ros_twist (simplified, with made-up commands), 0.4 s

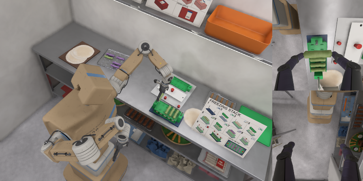R 284 -33 241, 0 0 -100, 0 100 0, 126, tips 0 -74 146, 0 74 147. L 281 516 176, 0 0 -100, 0 100 0, 77, tips 0 48 146, 0 -46 147. Base. Camera 522 -451 1414, -27 57 -78, 85 53 9

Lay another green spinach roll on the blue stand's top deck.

right_twist: {linear: {x: 0.000, y: 0.000, z: 0.000}, angular: {x: 0.00, y: 0.00, z: 0.00}}
right_gripper: {position: 0.126}
right_thumb: {thumb_x: 0.000, thumb_y: 0.000, thumb_z: 0.000}
right_index: {index_x: 0.000, index_y: 0.000, index_z: 0.000}
left_twist: {linear: {x: 0.000, y: -0.001, z: 0.000}, angular: {x: 0.00, y: 0.00, z: 0.00}}
left_gripper: {position: 0.062}
left_thumb: {thumb_x: 0.000, thumb_y: 0.000, thumb_z: 0.000}
left_index: {index_x: 0.000, index_y: 0.000, index_z: 0.000}
cmd_vel: {linear: {x: 0.109, y: -0.006}, angular: {z: -0.007}}
